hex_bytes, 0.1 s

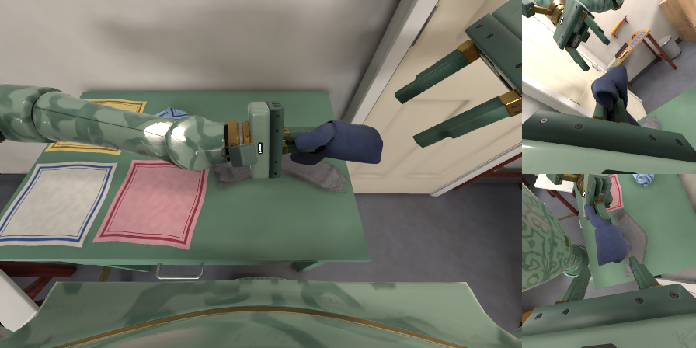R 205 186 199, -56 83 3, 5 0 100, 70. L 103 247 208, 99 4 9, 1 89 -46, 6. Base. Head 0 60. Camera 1303, 0 87 50, 100 0 0

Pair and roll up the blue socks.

8008008008008008005D37FE8008007FE8308C3FFF800800800800800
